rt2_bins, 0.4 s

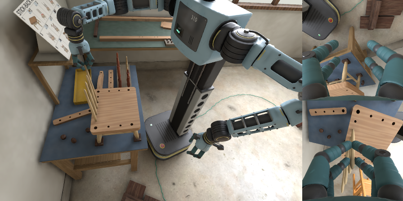R 576 -143 1099, -1 0 -100, -100 0 1, 0, tips 19 -8 130, 19 5 130, -19 10 131, -19 -12 131. L 198 381 864, 15 -15 -98, 71 71 0, 50, tips 19 33 131, 19 -33 131, -19 -33 131, -19 33 131. Base. Camera 580 531 1595, -33 -54 -77, -90 43 9

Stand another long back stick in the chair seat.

0 128 128 125 128 128 128 254 128 128 128 128 129 128 128 128 128 128 128 128 128 128 128 128 128 128 142 128 128 128 128 128 128 128 128 128 128 128 128 128 128 128
